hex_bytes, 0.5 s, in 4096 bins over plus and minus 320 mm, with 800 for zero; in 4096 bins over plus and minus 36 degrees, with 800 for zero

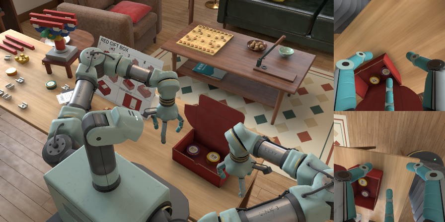R 245 899 644, 13 99 9, -82 16 -55, 86, tips 0 -51 146, 44 26 146, -44 25 146. L -3 913 889, -3 100 -7, -77 2 64, 85, tips 0 51 146, 44 -25 147, -44 -25 146. Base. Camera 1806, 0 67 74, 100 0 0

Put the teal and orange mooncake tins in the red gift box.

7FE8017FF80080080064D8008008008008008008008008008AF8AC7C48CF86B3C964E800800800800800800800800800800800800
